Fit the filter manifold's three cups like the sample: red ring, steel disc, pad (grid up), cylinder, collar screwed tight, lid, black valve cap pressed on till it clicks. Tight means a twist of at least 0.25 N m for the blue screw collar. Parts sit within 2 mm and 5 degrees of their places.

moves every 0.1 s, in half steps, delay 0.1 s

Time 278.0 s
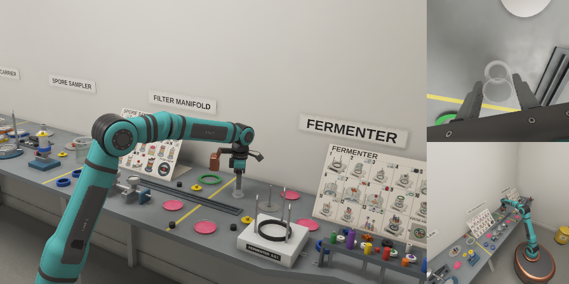C519 R532674608500600500491500400044

R498496500500500500496
hold
hold
R498494498
R496476498502500500496
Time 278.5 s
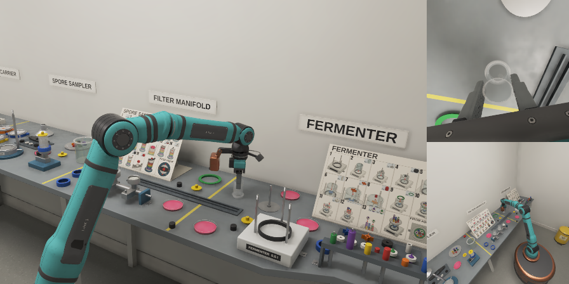C519 R531674609500600499491499400042

R486452497
R453422494
R417402491
R376398486
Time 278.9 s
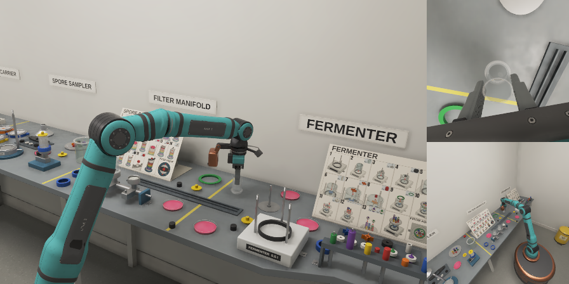C519 R528667608500600500491500400042

R350406484
R336422482
R328436482
R324444480
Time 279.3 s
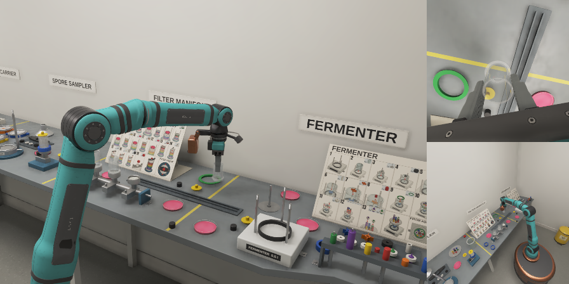C519 R505653606500600500491500400042

R320448481
R320450481500502502500
R320452481
R320454479
